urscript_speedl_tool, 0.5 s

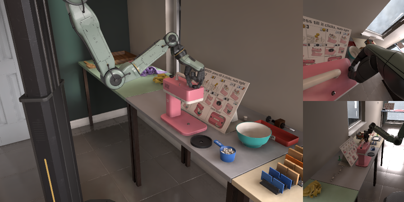R 208 478 1345, 0 100 0, 94 0 -33, 10, tips 20 36 148, 21 76 150, 9 53 80, -14 50 71. Base. Camera 1549, -1 39 92, 100 3 0

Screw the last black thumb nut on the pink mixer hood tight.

speedl(in_tool([0.000, -0.001, 0.000, 0.00, 0.01, 0.34]), a=5)
rq_move(234)
set_thumb([-0.001, -0.015, 0.003])
set_index([-0.002, 0.016, 0.003])
set_middle([0.000, -0.001, 0.000])
set_ring([0.000, 0.000, 0.000])
set_base([0.000, 0.000, 0.000])
